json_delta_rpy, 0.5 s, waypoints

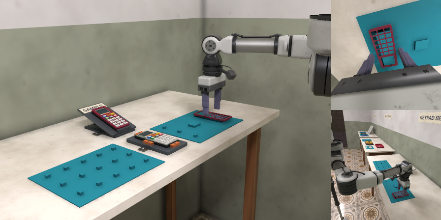R 697 -262 40, 0 -1 -100, -3 100 -1, 68. Base. Camera 75 740 386, 61 -74 -29, -77 -64 -1

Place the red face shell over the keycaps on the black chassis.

{"arm": {"position": {"x": -0.5, "y": 0.4, "z": -12.5}, "rotation": {"roll": 0.7, "pitch": -0.1, "yaw": 0.0}}}
